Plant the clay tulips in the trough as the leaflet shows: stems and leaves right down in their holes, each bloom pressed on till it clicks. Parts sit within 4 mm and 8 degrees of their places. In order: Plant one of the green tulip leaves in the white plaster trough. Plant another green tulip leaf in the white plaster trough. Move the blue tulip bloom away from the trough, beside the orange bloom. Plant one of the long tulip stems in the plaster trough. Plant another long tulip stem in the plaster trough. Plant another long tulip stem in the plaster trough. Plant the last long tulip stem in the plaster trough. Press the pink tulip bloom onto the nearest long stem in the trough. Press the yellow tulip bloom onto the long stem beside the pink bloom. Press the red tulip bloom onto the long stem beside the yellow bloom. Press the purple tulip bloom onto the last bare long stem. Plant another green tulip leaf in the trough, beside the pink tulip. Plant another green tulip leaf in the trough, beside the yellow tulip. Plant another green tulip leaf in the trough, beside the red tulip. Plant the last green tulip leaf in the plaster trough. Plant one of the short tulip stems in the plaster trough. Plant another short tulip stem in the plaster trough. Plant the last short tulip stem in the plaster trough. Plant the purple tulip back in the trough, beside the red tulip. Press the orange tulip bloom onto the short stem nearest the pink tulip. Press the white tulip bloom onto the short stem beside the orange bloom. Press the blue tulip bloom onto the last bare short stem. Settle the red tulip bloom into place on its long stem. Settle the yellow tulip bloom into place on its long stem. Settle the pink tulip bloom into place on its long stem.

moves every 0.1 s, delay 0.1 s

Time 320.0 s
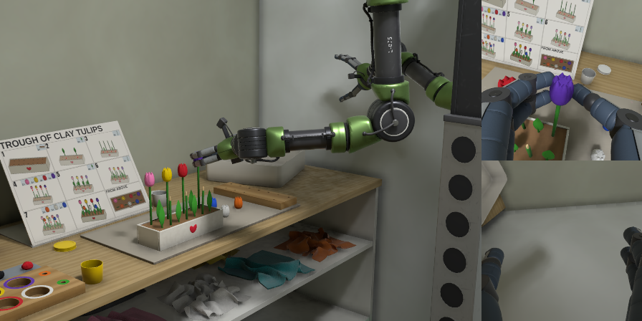C514 R590561803440512579492401509126t500425646i512574647m488574647e672568697 L474603676420535548550496586017t500518644i512484647m488483647e595567632

L501510499t500472487i500528485m500530484
L501509499
L501508499
L501507499
L501505499t500470486i500527487m500528486
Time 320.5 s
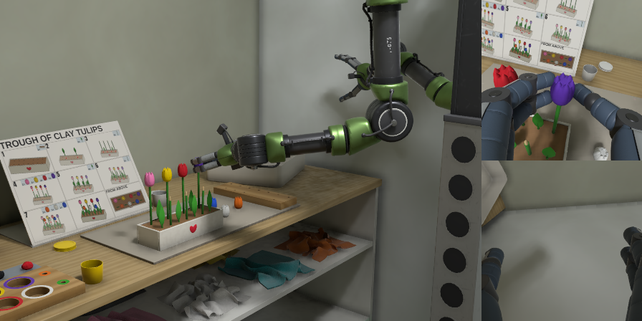C514 R590561803440512579492401509126t500425646i512574647m488574647e672568697 L474607676420535548550496586017t500519645i512485646m488484646e594568632

hold
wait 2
L500500499
L500501498
hold
hold
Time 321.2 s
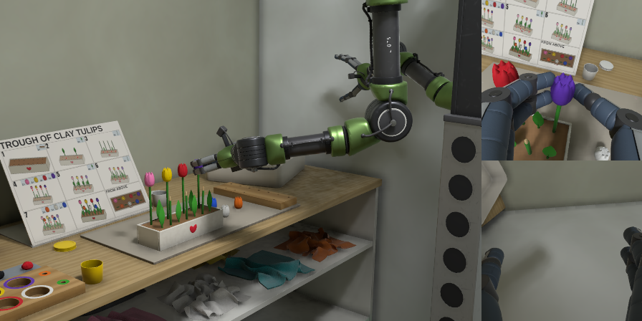C514 R590561803440512579492401509126t500425646i512574647m488574647e672568697 L474608675420535548550496586017t500519645i512485646m488484646e593568632

hold
Lt500484494i500514494m500515494
Lt500499500i500501500m500501500
Lt500501500i500499500m500499500
Lt500502500i500497500m500497500
Lt500503500i500496500m500496500
Lt500507500i500490500m500491500
